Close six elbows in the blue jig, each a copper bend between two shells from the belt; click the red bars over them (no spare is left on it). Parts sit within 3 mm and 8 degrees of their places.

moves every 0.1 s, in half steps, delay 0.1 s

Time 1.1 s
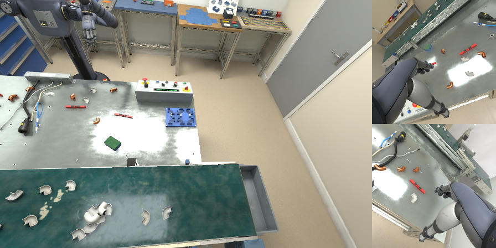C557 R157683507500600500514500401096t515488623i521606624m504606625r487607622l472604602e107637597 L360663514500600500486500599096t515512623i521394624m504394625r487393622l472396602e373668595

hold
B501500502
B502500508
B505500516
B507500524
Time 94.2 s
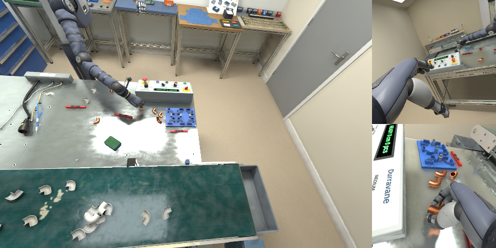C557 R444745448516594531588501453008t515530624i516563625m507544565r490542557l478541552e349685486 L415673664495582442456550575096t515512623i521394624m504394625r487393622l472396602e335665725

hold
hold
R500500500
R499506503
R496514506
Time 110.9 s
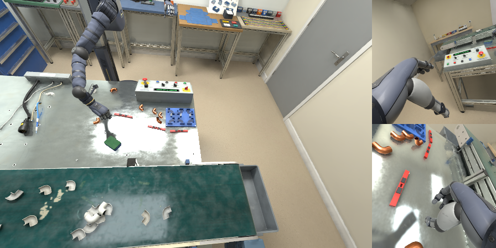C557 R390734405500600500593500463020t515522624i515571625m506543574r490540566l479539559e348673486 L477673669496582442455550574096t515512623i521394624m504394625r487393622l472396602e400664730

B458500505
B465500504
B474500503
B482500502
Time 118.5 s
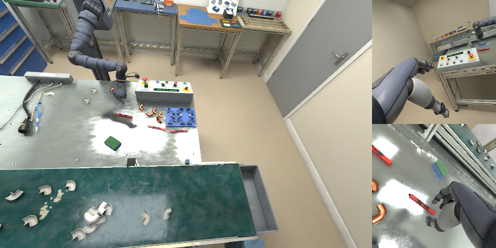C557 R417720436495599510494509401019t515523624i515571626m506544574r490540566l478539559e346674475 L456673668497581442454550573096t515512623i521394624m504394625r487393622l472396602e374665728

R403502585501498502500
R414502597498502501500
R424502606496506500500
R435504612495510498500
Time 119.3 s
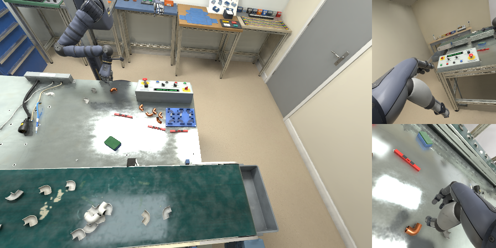C557 R384723480495600503483502401019t515523624i515571626m506544574r490540566l478539559e310681504 L456673669497581442454550573096t515512623i521394624m504394625r487393622l472396602e374664728

R492586549496504491500e476506542 L502500499
R492582518498494484500e464488538
R494556507e481494523
R499530503e497502510
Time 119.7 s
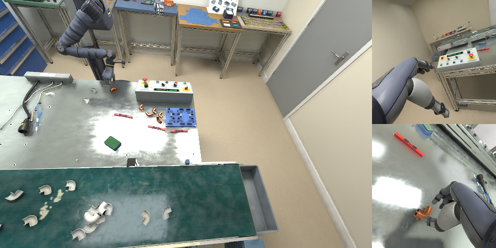C557 R382739489499600500480500402019t515523624i515571626m506544574r490540566l478539559e307683512 L456673669497581442454550573096t515512623i521394624m504394625r487393622l472396602e374665728

hold
hold
hold
R498500501
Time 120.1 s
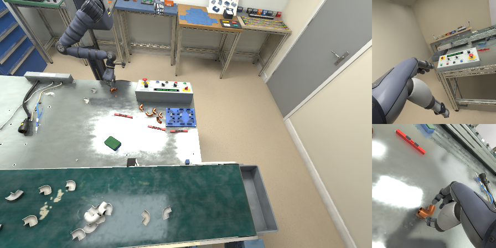C557 R382741489500600500480500402019t515523624i515571626m506544574r490540566l478539559e307684513 L456673669497582442454550573096t515512623i521394624m504394625r487393622l472396602e374664728

R503504501499502498500
R512508504499504498500
R514518503
R507534501
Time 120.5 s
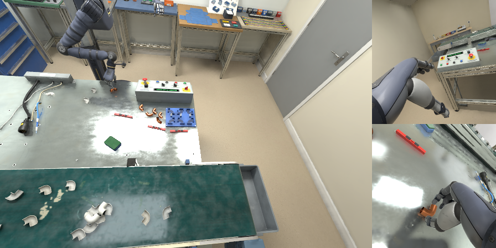C557 R384743490501600500478500402019t515523624i515571626m506544574r490540566l478539559e308685514 L456673669497581442454550573096t515512623i521394624m504394625r487393622l472396602e374664728

R500538500
R500530500e504506500
R500520500e504502499
R500512500e503502501
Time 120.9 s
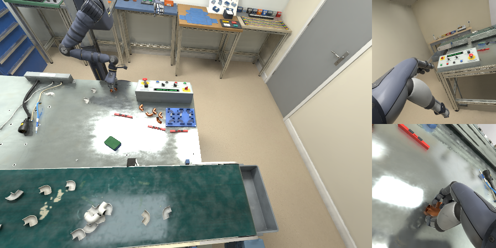C557 R384750490500600500478500402019t515523624i515571626m506544574r490540566l478539559e310687515 L456673669497581442454550573096t515512623i521394624m504394625r487393622l472396602e374665728

R500506500t500508500i500493499e503502501
R500504500t500510500e502502499
Rt500504500i500494500
Rt500503500i500496500
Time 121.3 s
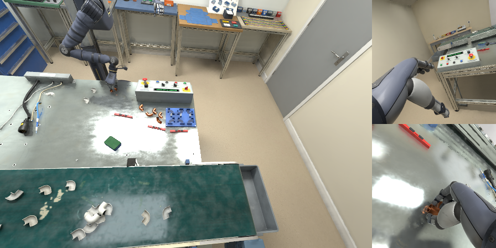C557 R384751490501600500478500402009t515530624i515565625m506544574r490540566l478539559e310688515 L456673669497581442454550573096t515512623i521394624m504394625r487393622l472396602e374665728

Rt501502499i501497499
Rt501507498i501494498m500500497r500500498l501501498
Ri501495498r500500497
Rt501507499i501494499m500500497r500500497l501500497
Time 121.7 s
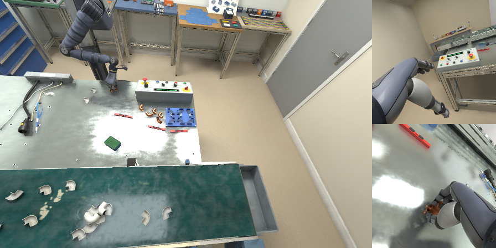C557 R384751490501600500478500402008t515531624i515563625m506544572r490540564l479539558e310688515 L456673669497581442454550573096t515512623i521394624m504394625r487393622l472396602e374665728

R501490497m500500497r500500497l500500498
R506468493m500500497r500500497l500500498
R522456474500496500500t500506498m500500497r500500497l500500498
R546458443497488499500e529494449
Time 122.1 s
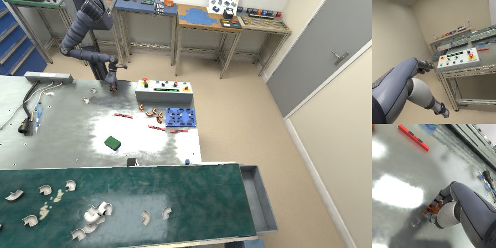C557 R385747489501600500479500402008t515531624i516564626m507544568r490540561l479540555e310687514 L456673669497581442454550573096t515512623i521394624m504394625r487393622l472396602e374665728

R565466420496484500500m500500497r500501498l500501498e542494433
R572474411497482499500e550494432
R575480407497480499500e552492436
R576482409497476499500m500501499r499501499l500501499e553488438
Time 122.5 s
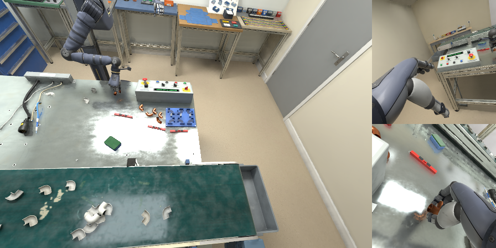C557 R400740471501600498491498400007t515532624i516564626m507544565r490541558l478540553e319686501 L456673668497582442454550573096t515512623i521394624m504394625r487393622l472396602e374664728

R576486411497474499500e553482440
R579490412497472499500e555478443
R581494411497470499500e558476446
R583500412498468501500e562474449
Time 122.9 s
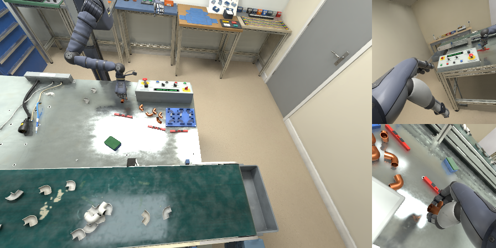C557 R417738451502600497512497401008t515532624i516564626m507545565r490542558l478541552e331683488 L456673669497581442454550573096t515512623i521394624m504394625r487393622l472396602e374664728

R585506416500464500500e567472453
R586512420501462502500e573470457 L500500500
R588518424501460502500e581472461
R590522425500460500500e591472468
